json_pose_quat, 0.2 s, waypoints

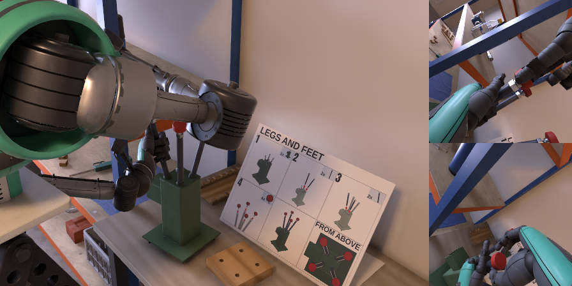R 419 81 390, 14 -16 -98, 94 34 8, 35, tips 14 21 125, 24 71 125, 6 71 126, -10 40 63, -22 39 56. L 480 47 319, 94 -26 21, -28 -95 11, 0, tips 63 -98 78, 23 -43 56, 5 -45 53, -13 -44 53, -28 -41 61. Base. Camera -284 -741 897, 66 58 -48, 66 -75 1
{"right": {"position": [0.419, 0.081, 0.390], "rotation": [0.106, 0.574, 0.812, -0.023], "gripper": 0.035, "thumb": [0.014, 0.021, 0.125], "index": [0.024, 0.071, 0.125], "middle": [0.006, 0.071, 0.126], "ring": [-0.010, 0.040, 0.063], "little": [-0.022, 0.039, 0.056]}, "left": {"position": [0.480, 0.047, 0.319], "rotation": [0.145, 0.625, -0.050, 0.765], "gripper": 0.000, "thumb": [0.063, -0.098, 0.078], "index": [0.023, -0.043, 0.056], "middle": [0.005, -0.045, 0.053], "ring": [-0.013, -0.044, 0.053], "little": [-0.028, -0.041, 0.061]}, "base": [0.000, 0.000, 0.000]}

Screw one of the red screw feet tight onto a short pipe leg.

{"right": {"position": [0.419, 0.079, 0.391], "rotation": [0.084, 0.149, 0.983, -0.066], "thumb": [0.014, 0.022, 0.124], "index": [0.024, 0.072, 0.125], "ring": [-0.010, 0.040, 0.066], "little": [-0.021, 0.038, 0.059]}, "left": {"position": [0.479, 0.045, 0.318], "rotation": [0.142, 0.633, -0.048, 0.759], "thumb": [0.064, -0.096, 0.080], "index": [0.022, -0.045, 0.057], "middle": [0.005, -0.046, 0.053], "ring": [-0.013, -0.046, 0.052], "little": [-0.028, -0.041, 0.060]}, "base": [0.000, -0.001, 0.000]}
